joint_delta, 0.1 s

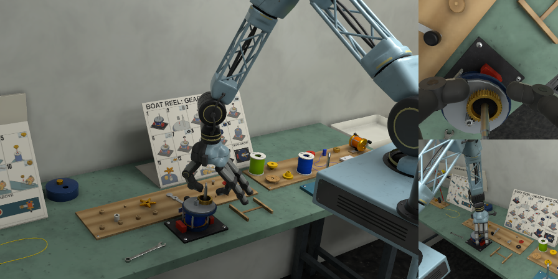R joints 3 51 20 113 134 -26 21, 633 118 93, -1 -6 -100, -85 -53 3, 40, tips 0 -33 158, 30 119 162, 0 31 161, -30 118 162. Torso joints 724. Base. Camera -475 1153 926, 68 -62 -40, -65 -75 7

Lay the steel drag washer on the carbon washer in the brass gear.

R483521457460501471534496t500502500i500505496m500498499r500504497 B500500500
